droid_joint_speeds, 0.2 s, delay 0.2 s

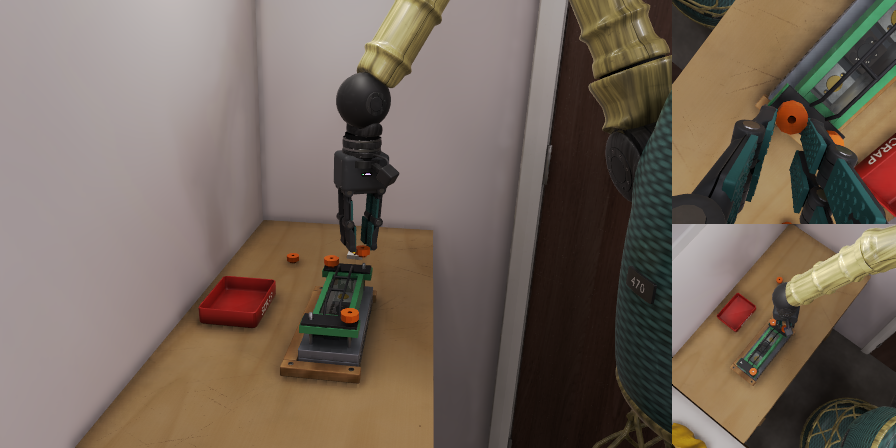R joints 162 17 2 132 -32 -34 -81, 540 -275 1006, 1 0 -100, 97 25 1, 24. Torso joints 609. Camera 631 663 1364, -5 -94 -34, -100 5 1

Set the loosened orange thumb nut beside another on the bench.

[-0.07, -0.23, -0.26, -0.15, 0.54, 0.07, 0.84, 0.84, 0.000]
